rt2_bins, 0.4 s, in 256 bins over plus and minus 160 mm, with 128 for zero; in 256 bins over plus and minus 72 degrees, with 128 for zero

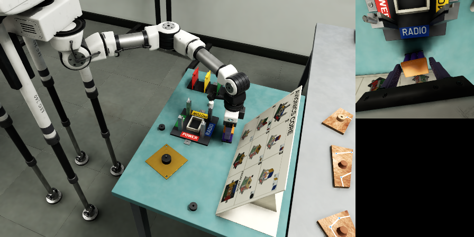R 836 55 55, 0 0 -100, -11 99 0, 73. Base. Camera 915 -693 884, -25 64 -73, 93 36 -1

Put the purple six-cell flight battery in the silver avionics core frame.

0 128 128 131 128 128 128 145 128 128 128
